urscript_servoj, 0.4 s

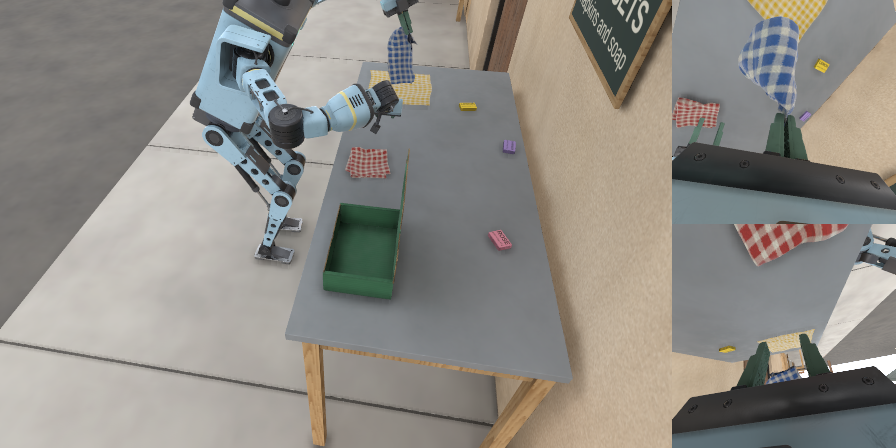R joints 105 60 -75 101 120 -66 -56, 514 -209 152, 2 70 -71, -100 2 0, 43. L joints 142 9 -81 79 88 -98 0, 561 -2 357, 40 -1 -92, 86 35 37, 3. Torso joints 387. Base. Camera 554 -1558 973, -11 69 -71, 99 15 0
servoj([1.8315, 1.0504, -1.3125, 1.7549, 2.0894, -1.1553, -0.9764]) # right
rq_move(156) # right
servoj([2.4699, 0.1564, -1.4131, 1.3743, 1.5330, -1.7145, 0.0045]) # left
rq_move(248) # left
set_torso([0.387])
set_base([0.000, 0.000, 0.0000])

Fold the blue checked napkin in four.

servoj([1.8246, 1.0537, -1.3086, 1.7542, 2.0985, -1.1514, -0.9837]) # right
servoj([2.4859, 0.1558, -1.4049, 1.3655, 1.5272, -1.7180, -0.0225]) # left
rq_move(245) # left
set_base([0.000, 0.000, 0.0001])
